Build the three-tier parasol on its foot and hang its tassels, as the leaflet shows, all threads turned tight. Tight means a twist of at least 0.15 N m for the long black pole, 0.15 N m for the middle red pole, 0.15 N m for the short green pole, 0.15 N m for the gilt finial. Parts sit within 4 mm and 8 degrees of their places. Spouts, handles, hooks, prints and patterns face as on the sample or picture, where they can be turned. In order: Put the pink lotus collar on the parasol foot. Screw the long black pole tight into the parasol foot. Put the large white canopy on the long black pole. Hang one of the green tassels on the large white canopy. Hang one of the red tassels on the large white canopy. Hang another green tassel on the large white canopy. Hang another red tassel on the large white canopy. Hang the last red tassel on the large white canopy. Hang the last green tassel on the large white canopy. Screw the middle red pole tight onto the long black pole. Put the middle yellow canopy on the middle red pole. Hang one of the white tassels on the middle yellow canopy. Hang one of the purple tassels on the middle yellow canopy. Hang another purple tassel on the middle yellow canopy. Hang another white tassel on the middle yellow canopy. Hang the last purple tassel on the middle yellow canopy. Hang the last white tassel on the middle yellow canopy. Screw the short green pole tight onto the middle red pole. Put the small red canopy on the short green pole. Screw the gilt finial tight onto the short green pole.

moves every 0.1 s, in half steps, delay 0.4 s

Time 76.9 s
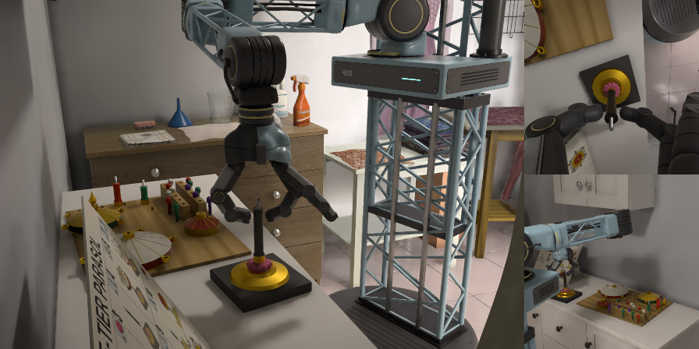C517 R496588463500600500596500527025t500475658i530622659m500523660r470625657e466499573

R500500500499416502500
R499500502500416500500e500502500
R499500502500416500500
R499500502500422500500e500502500
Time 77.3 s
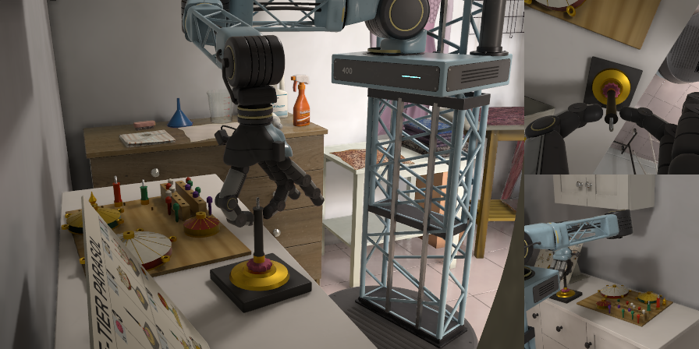C517 R495588463500600500570500572025t500475658i530622659m500523660r470625657e466499573

R498498499500450500500
R500500500500480500500
hold
hold
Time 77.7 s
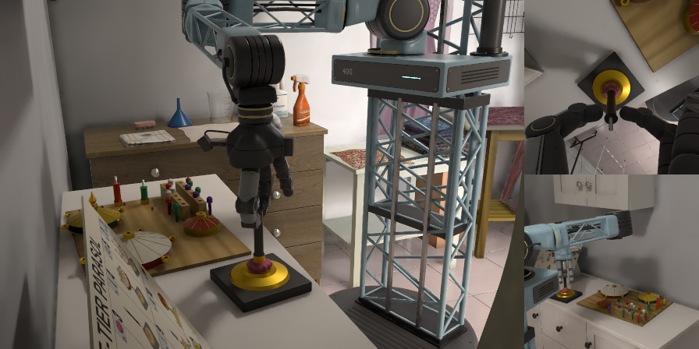C517 R495588463500600500517500599025t500475658i530622659m500523660r470625657e466499573

hold
R500500500500502500500t500503500i500502498m500497500
Rt500505500m500495500
R500500500500504500500
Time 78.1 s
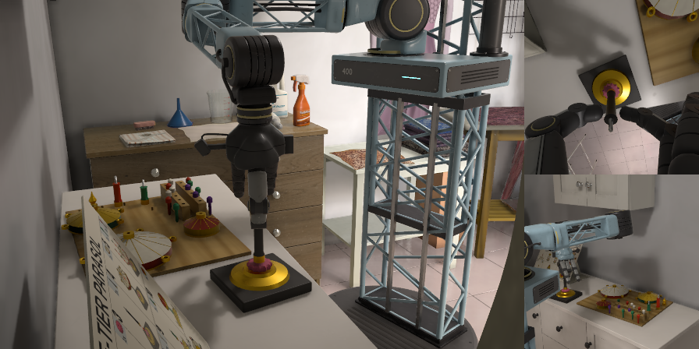C517 R495588463500600500494500600025t500475658i530622659m500523660r470625657e466499573

Rt500504500m500495500
R500500500500504500500t500503500m500495500
R500498500500508500500t500498500m500495500
R500500500500532500500t500500499m500499499r500500501e500504500
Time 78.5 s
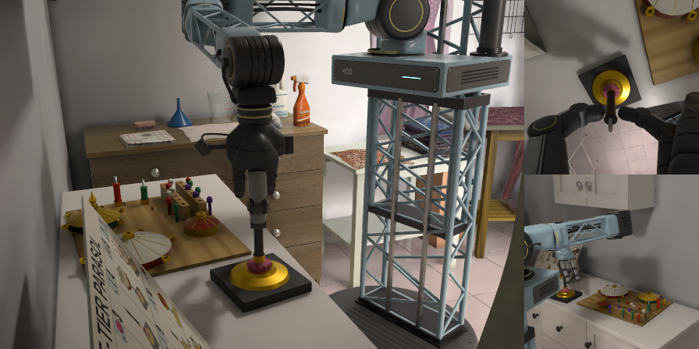C517 R495588463500600500495500600019t500478658i530622660m500519660r470625657e466499573

R500500500500558500500t500502498i500501499m500496497r500497503
R503500499500576500500t500504498i500496503m500493496r500493506e500502500
R503498499500582500500i500493506r500493506
R504500497500584500500t500504499i500493506m500492497r500492506e499506502
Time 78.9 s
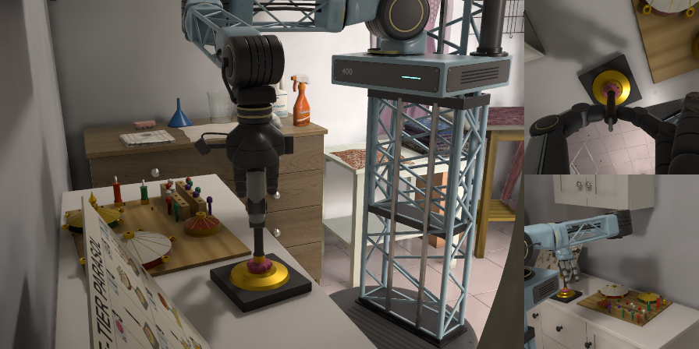C517 R495588463500600500501500600014t500478658i530621660m500516661r470625657e466499573

R502500496500584500500i500495504r500492506
R502500496500584500500i500495503r500492506e500500500
R502500496500584500500i500497502r500492505e500502500
R502500496501584498500i500497502r500492505
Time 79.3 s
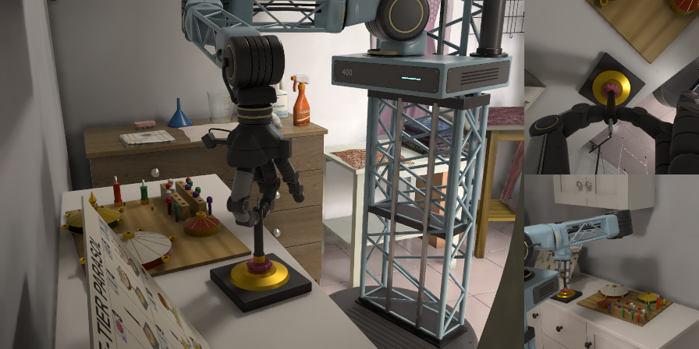C517 R495588463500600500558500582012t500480657i530614666m500516660r470617663e466499573

R500500496501584498500i500495503r500492505e501502494
R500500496500584500500i500497502m500492496r500492505
R498500495500584500500e502500496
R498500495500584500500i500498501e501500498
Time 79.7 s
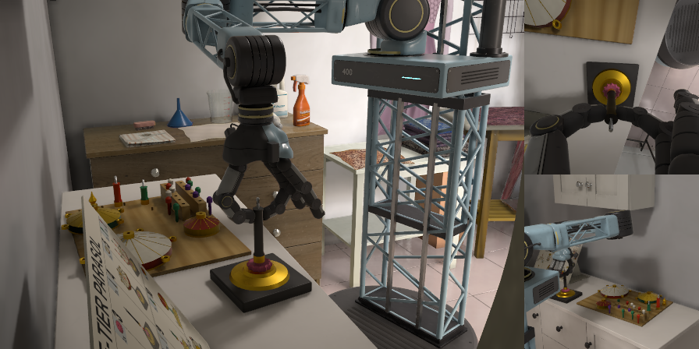C517 R495588463500600500591500542012t500481657i530609669m500516660r470608669e466499573

R498500495500584500500i500499500e500504496
R498498495500584500500
R497500496501586498500i500498501e502498492
R497502496501586498500t500504498i500495502e501502498
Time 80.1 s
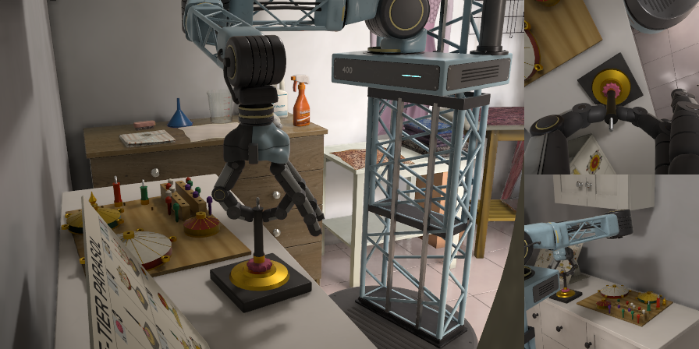C517 R496589463500600500599500484012t500481657i530606672m500515660r470600675e466499573

R497500496501584498500e500506500
R496500498500584500500i500496502
R496500498500584500500i500495502e500498500
R496500498500584500500e500502500
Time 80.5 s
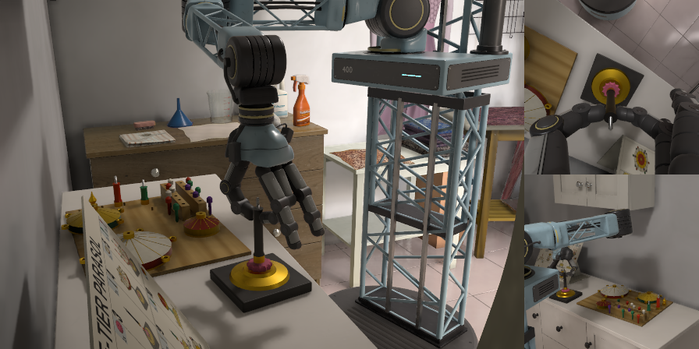C517 R496588462500600500572500431012t500480658i530603673m500515659r470599675e466498572

R496502498501584498500
R496500498501584498500e500498500
R496500498500584500500e500500500
R496502500500584500500m500494498e500502500
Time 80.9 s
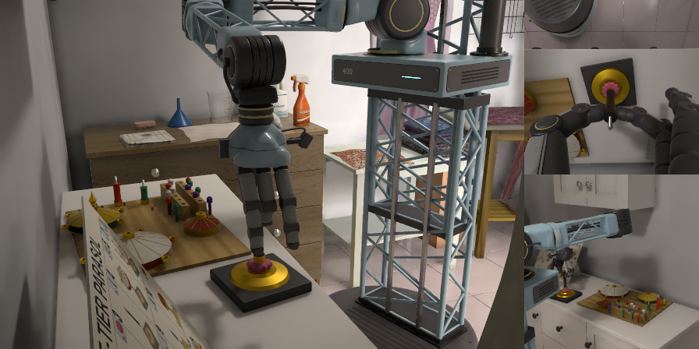C517 R495588462500600499521500402012t500479658i530597675m500515659r470599675e466498572

R497500501500586500500e500498500
R497500501501586498500e500500500
R497502501501584498500e500500500
R498502499501584498500e500500500
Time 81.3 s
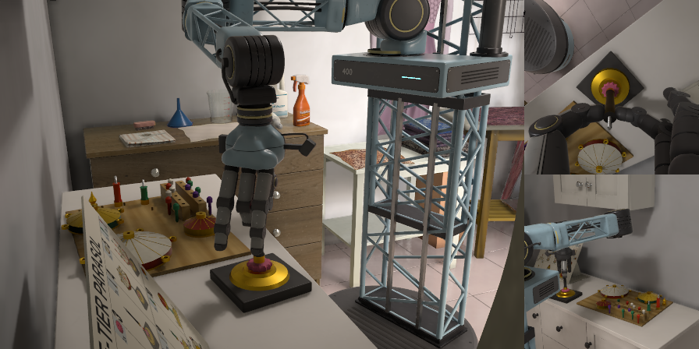C517 R495588462500600500463499407012t500479658i530595676m500514659r470599675e466498572

R498502499500584500500e500498500
R497502501500584500500e500500500
R497500501502584501500e500500500
R498502499501584498500
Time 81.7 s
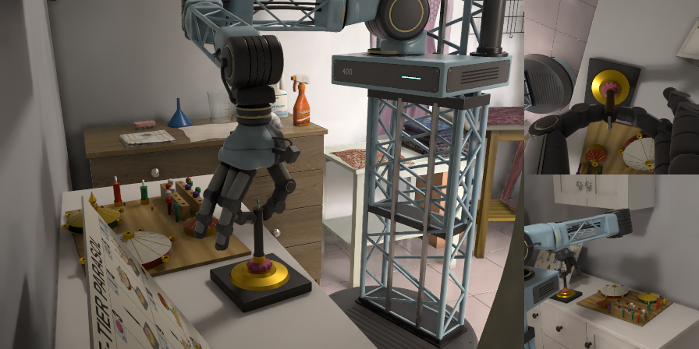C517 R495588462500600500417500444012t500479658i530595676m500514660r470599675e466498572

R498502499500584500500e500500500
R498500499500586500500
R498502499500586500500e500500500
R498500499501584498500e500500500
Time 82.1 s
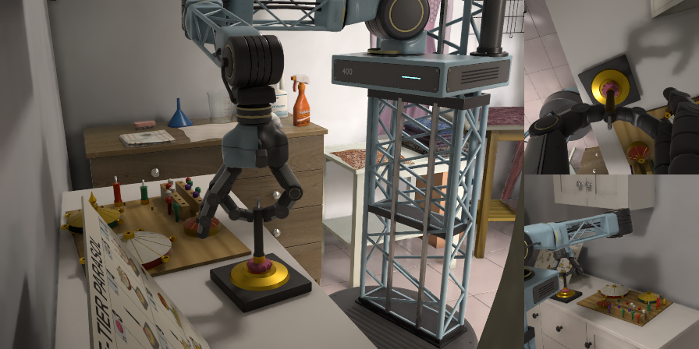C517 R495588463500600500400500501012t500479658i530595676m500514660r470599675e466498573

R497502501501578498500e500502500
R498502499500552500500
hold
hold
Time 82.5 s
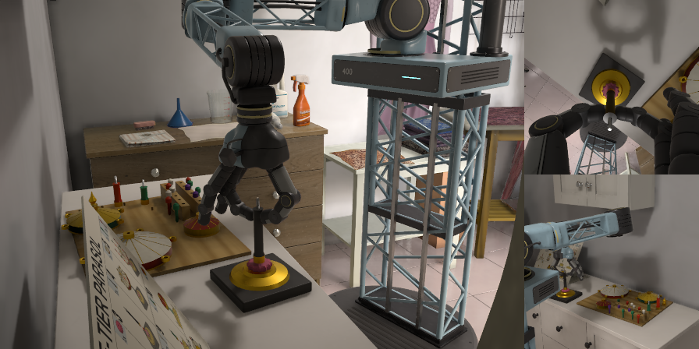C517 R495588463500600500418500557012t500479658i530595676m500514660r470599675e466497573

hold
R498500499501500498500t500503499m500497499
R498500499501496498500t500499500m500499500
R498502499500466500500m500501500e500504500
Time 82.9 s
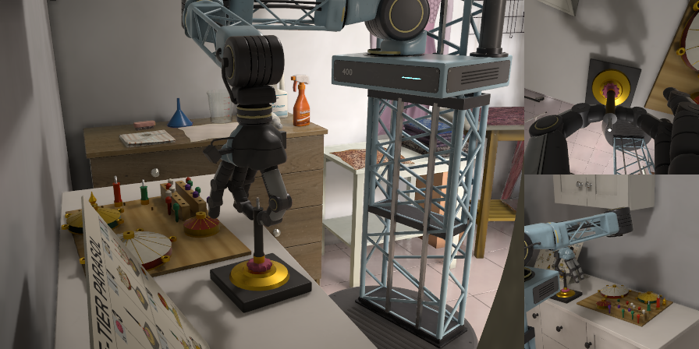C517 R495588463500600499439500579012t500479658i530595676m500514660r470599675e466496573

R498502499499434502500t500499500e499508502
R500500500500416500500t500499500m500501500
R500500500502414501500t500499500m500501500e500500500
R500500500500416500500t500495500i500502499m500505500r500502499e500502500
R498500499500416500500t500494500i500515492m500507500r500513492e499508502
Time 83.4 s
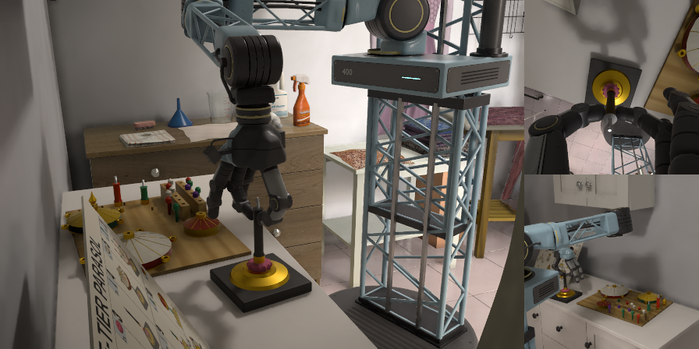C517 R495588463500600500433500574014t500478658i530595676m500515660r470599675e466497573

R498498499500416500500t500496500i500517491r500519488
R501500498499416502500t500500499i500516490r500518487e500502500
R501500498499416502500t500502500i500515490e500504500
R500500500500416500500i500512491r500505496
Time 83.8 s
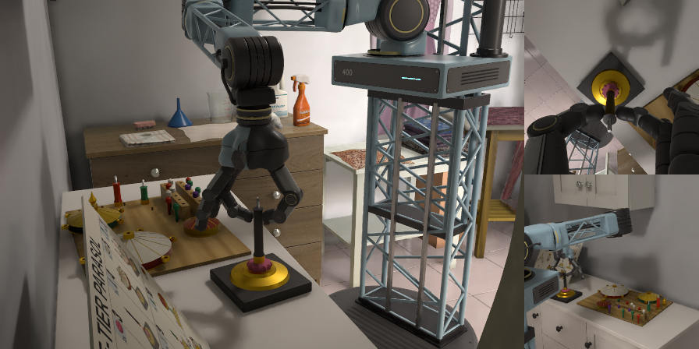C517 R495589463500600500403500524018t500476658i530595676m500517660r470599675e466498572

R500498500500416500500i500508493e500500500
R503500499500416500500i500503497e499508502
R502500501500416500500i500503497r500505496
R500500500500416500500i500503497r500504496e500500500
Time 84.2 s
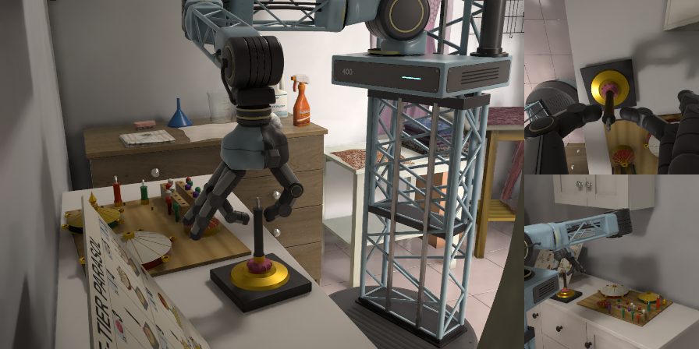C517 R494589462500600500406500465026t500474658i530616664m500523660r470617664e466498572

R501500498500416500500e500504500
R503500499500416500500i500503497
R500498500499416502500i500503497e500500500
R502500501499416502500i500503497
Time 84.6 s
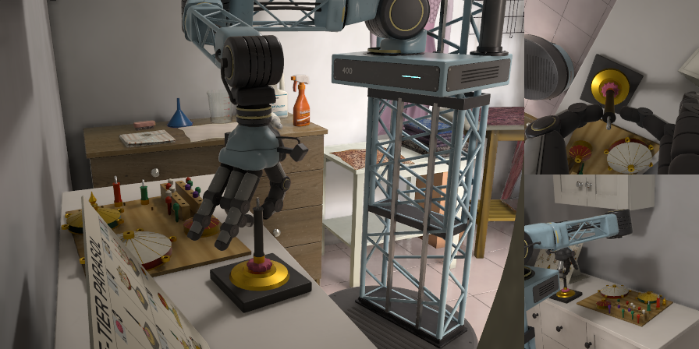C517 R495588462500600500442500419025t500475658i530620661m500523660r470622660e466498572

R502500501500416500500e500504500
R500500500500416500500e500502500
R502500501500416500500e500504500
R502500501500416500500i500506495e500500500
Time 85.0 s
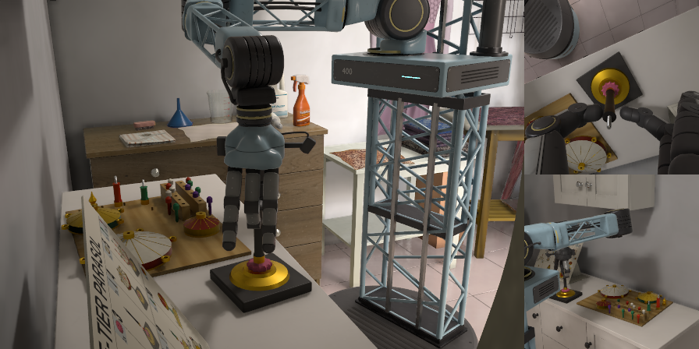C517 R495588462500600500505500400025t500475658i530617664m500523660r470625657e466498572

R502500501500416500500e500502500
R500500500499416502500i500505496e500500500
R499500502499416502500i500505496e500500500
R501498503500416500500i500505496e500500500
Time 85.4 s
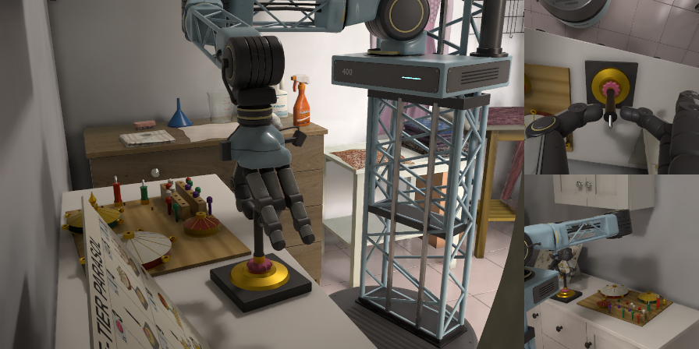C517 R495589462500600500555500416025t500475658i530616665m500523660r470625657e466499572

R501500503500416500500i500505496e500502500
R500500500500416500500e500504500
R500500500500416500500
R500500500500416500500i500502498e500500500
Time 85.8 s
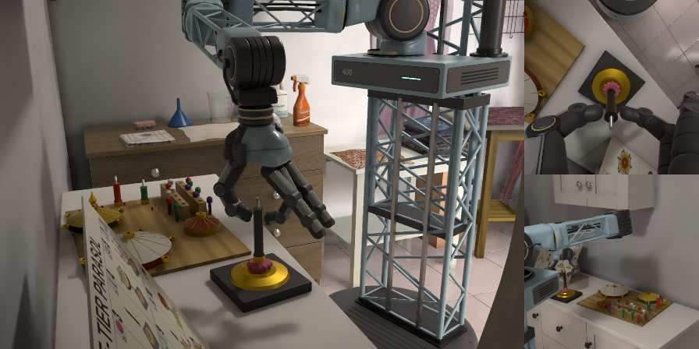C517 R495589462500600500592500462025t500475658i530620661m500523660r470625657e466499572

R499500502499416502500e500502500
R499500502499416502500e499508502
R499498502500416500500
R499500502500416500500e500500500
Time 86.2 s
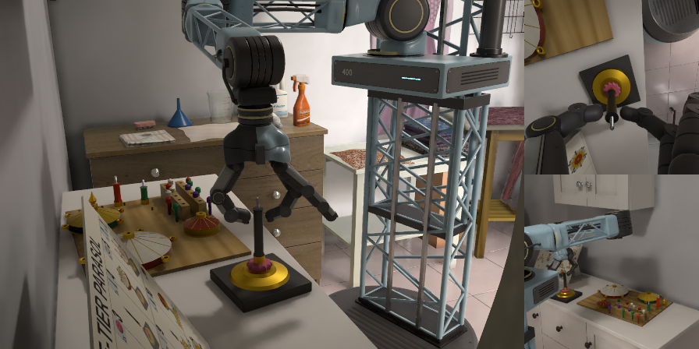C517 R495589463500600500598500520025t500475658i530623659m500523660r470625657e466499572

R499502502500416500500
R500500500500416500500e500504500
R498496499499416502500
R500500500500422500500e500502500
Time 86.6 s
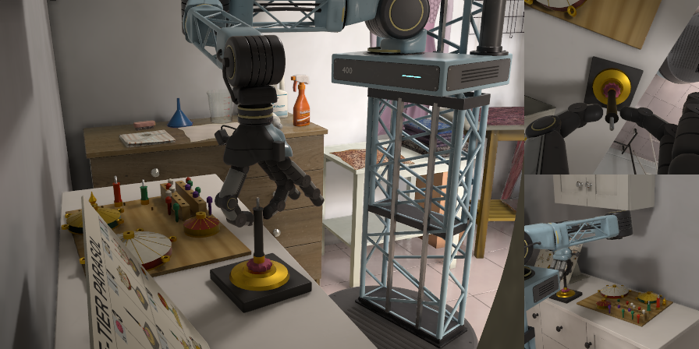C517 R495588463500600500570500572025t500475658i530623659m500523660r470625657e466499573

R499500502500450500500
R500500500500480500500
hold
hold
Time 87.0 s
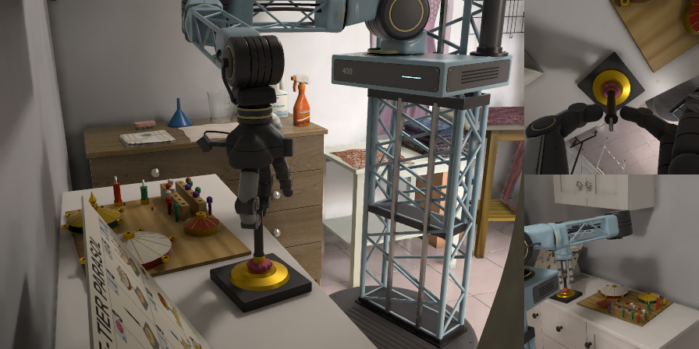C517 R495589463500600500517500599025t500475658i530623659m500523660r470625657e466499573

hold
Rt500504500i500502498m500496500
R502500501500502500500t500505500m500495500
R500500500500504500500m500495500
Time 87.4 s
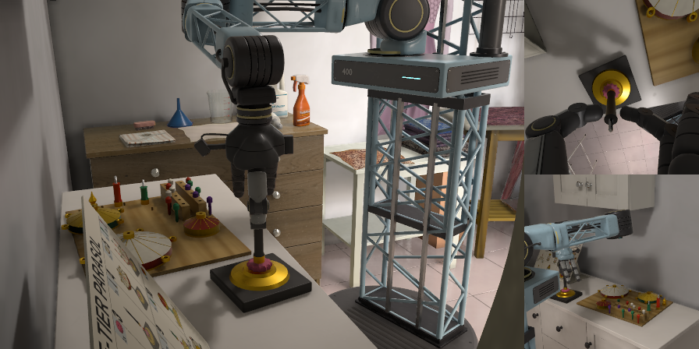C517 R495588463500600500494500600025t500475658i530623659m500523660r470625657e466499573

R500500500t500504500m500495500
R500500500500504500500t500503500m500495500
R502500501500508500500t500499500m500498500
R502500501500532500500t500500499i500502498m500497498r500499501e500504500
R502500501500558500500t500503497i500498501m500494496r500494505e499508502
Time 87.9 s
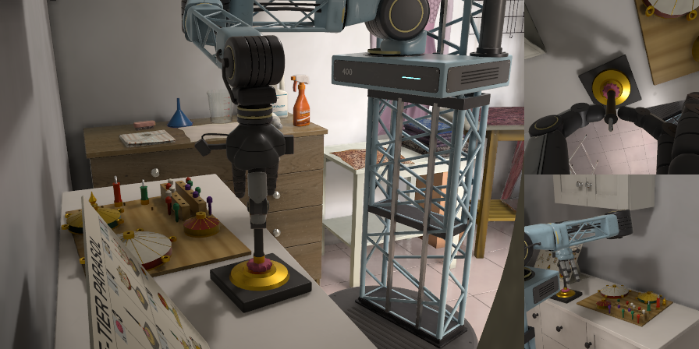C517 R495588463500600500496500600017t500478658i530622659m500519660r470625657e466499573

R501500498500576500500t500505497i500494505m500491495r500493506
R501500498500582500500i500493506m500492496r500492506e500498500
R501500498500584500500t500505498i500494504m500491496r500492506e500500500
R501500498500584500500i500495503r500492506e500502500
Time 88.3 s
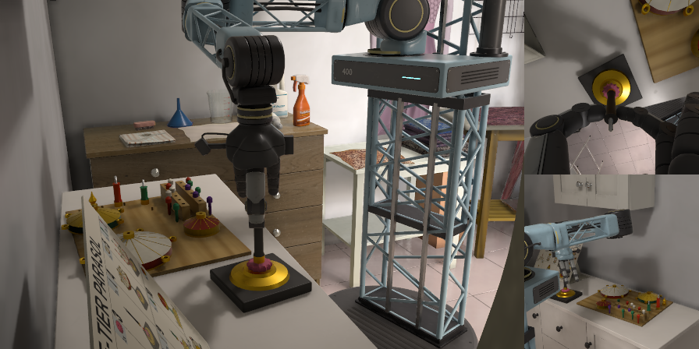C517 R495588463500600500506500600014t500479658i530622660m500516661r470625657e466499573

R502498496500584500500i500495503r500492505e500498500
R502498496500584500500i500492505r500492505e500500500
R502500496501584498500i500492505r500492505
R500500496501584498500r500492505e501500494
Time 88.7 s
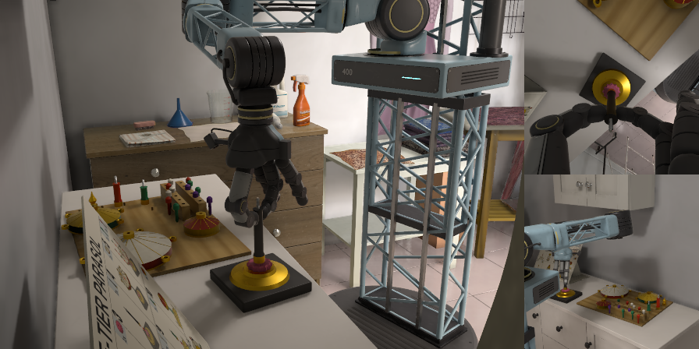C517 R495589463500600500558500582012t500481657i530612667m500516659r470616664e466499573

R500500496500584500500i500496502r500492504e501502498
R500500496500584500500r500492504
R500500496500584500500e500504500
R498498495500584500500i500498501r500496502
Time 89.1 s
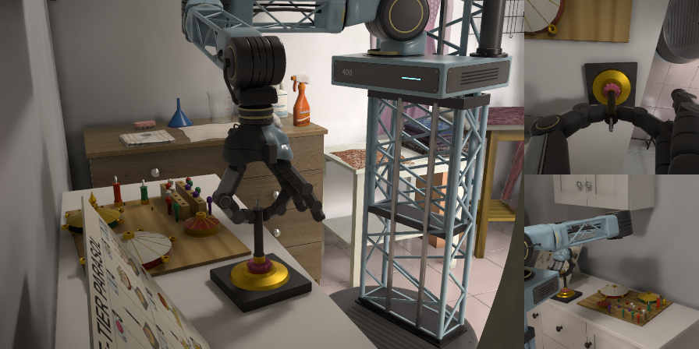C517 R495589463500600500594500535012t500481657i530604672m500516660r470606671e466499573

R497500496500584500500e500500500
R497500496500586500500e500500496
R497500496501586498500
R497500496501584498500e502498496
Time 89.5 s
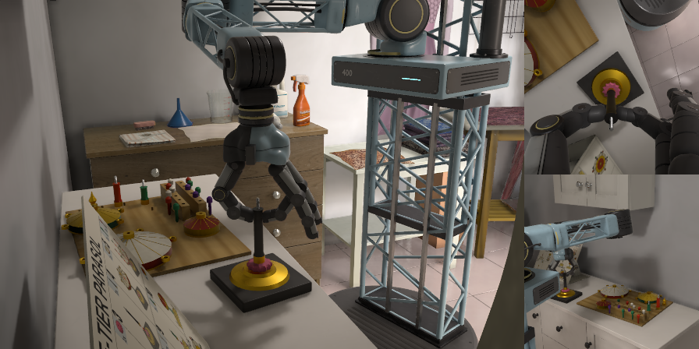C517 R496589463500600500597500477012t500481657i530600674m500515659r470597675e466499572

R497500496500584500500e501500498
R496500498500584500500e500506500
R496500498500584500500
R498500499501584498500e500498500
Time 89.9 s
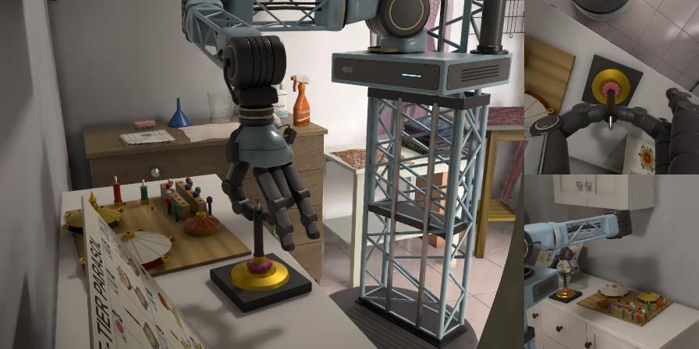C517 R495589462500600500567500426012t500480658i530599675m500515660r470595676e466499572

R498500499501584498500e500502500
R498500499501584498500
R498500499500584500500e500498500
R498500499500584500500e500500500
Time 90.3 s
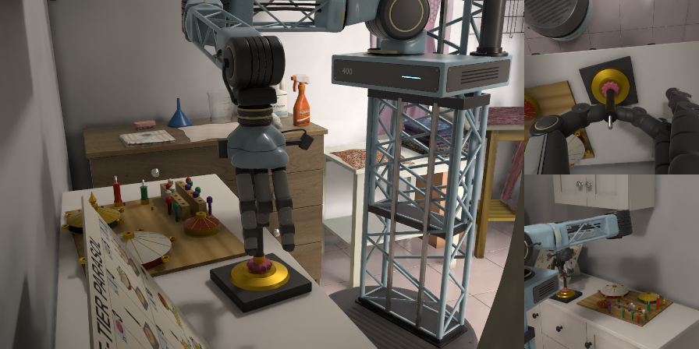C517 R495589462500600500514500401012t500480658i530599675m500514659r470595676e466499572

R498500499500584500500e500502500
R498500499501586498500e501498498
R499500497501586498500e500500496
R498500499500584500500e500500500
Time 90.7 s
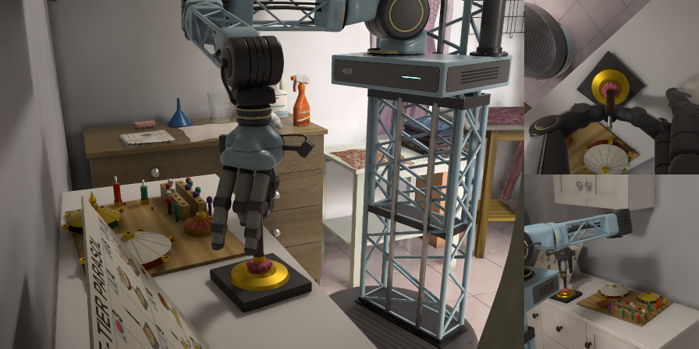C517 R495589462500600500456500410012t500479658i530599675m500514659r470595676e466498572

R498500499502584501500
R498502499502584501500e501498498
R497500496500584500500e500500500
R498500499500584500500e499506502
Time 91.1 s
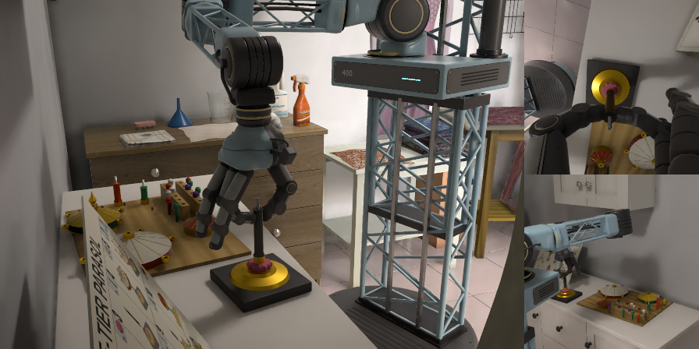C517 R495589463500600500413500451012t500479658i530599675m500514659r470595676e466498573

R498500499501584498500i500498500m500494498
R498500499501584498500e500498500
R498500499500584500500i500498501e500500500
R498500499500580500500t500507496i500498501
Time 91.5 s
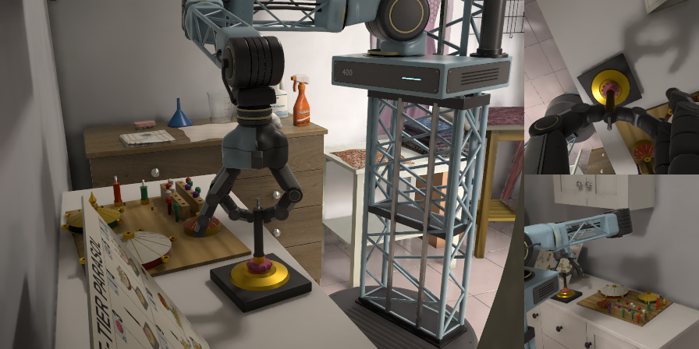C517 R495589463500600500400500508012t500479658i530599675m500514659r470595676e466498573

R498500499500552500500
hold
hold
R496500498500500500500
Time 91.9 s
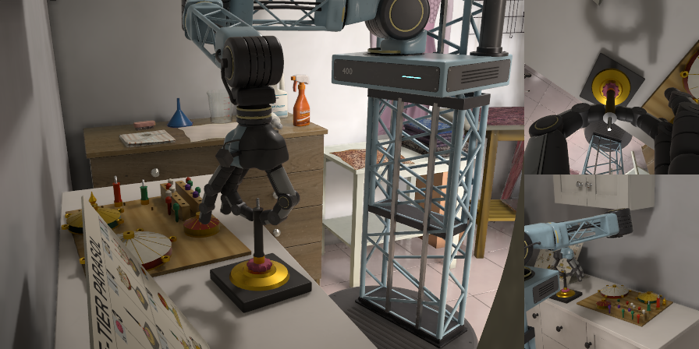C517 R495589463500600500422500563012t500479658i530597675m500514659r470595676e466498573

hold
hold
R500500500
hold
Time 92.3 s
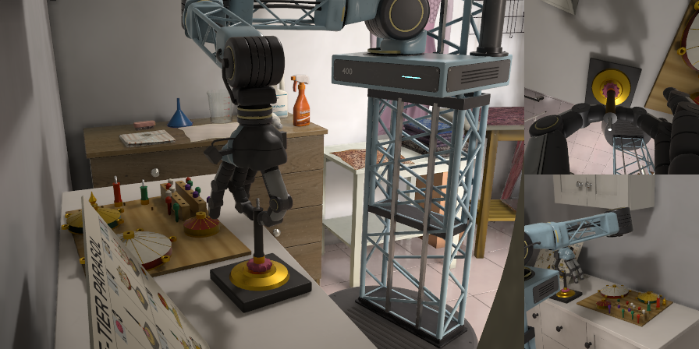C517 R495589463500600500439500579012t500480658i530595676m500514659r470595676e466497573

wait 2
R498500499t500504498m500496498
R496500498500496500500t500501500m500499500
R496500498500468500500t500499500m500500501e500500500
R496500498500436500500m500501500e500502500
R496500498500416500500t500499499e500504500
R498500499500414500500t500499499m500501499e499508502
